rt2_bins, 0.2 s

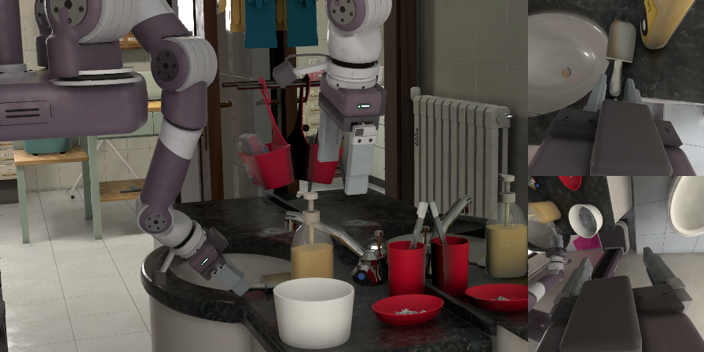R 361 -383 1183, 0 28 -96, 0 -96 -28, 94. L 328 76 900, 70 16 -70, -1 -97 -23, 34. Camera -69 -1475 1377, 28 95 -17, 96 -29 -3

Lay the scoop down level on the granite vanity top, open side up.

0 128 128 128 128 128 128 0 128 127 151 128 128 128 162
